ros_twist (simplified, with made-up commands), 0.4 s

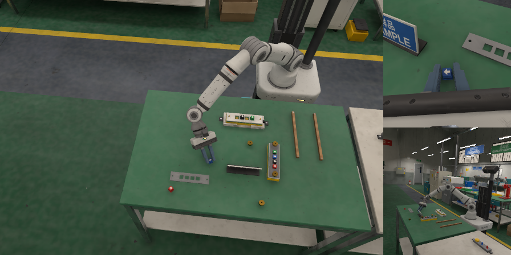R 654 -373 25, 64 40 -66, 53 -85 0, 21. Base. Camera 1262 -397 1206, -55 -6 -83, -11 99 0

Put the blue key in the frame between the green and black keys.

twist: {linear: {x: 0.000, y: 0.000, z: 0.024}, angular: {x: 0.00, y: 0.00, z: 0.00}}
gripper: {position: 0.012}
cmd_vel: {linear: {x: 0.000, y: 0.000}, angular: {z: 0.000}}
